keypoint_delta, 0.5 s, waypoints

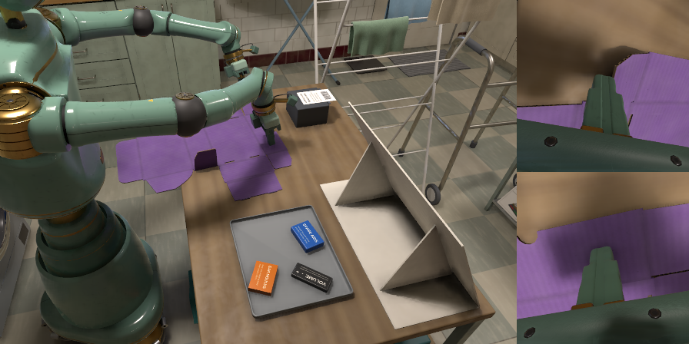R 38 709 916, 17 98 5, 33 -1 -94, 0. L -46 686 1158, 29 91 -30, 29 -38 -88, 0. Base. Camera 726, 0 68 74, 100 0 0

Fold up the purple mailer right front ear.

R500506500499499502499499502 L507502482516463449518472444 B500500500
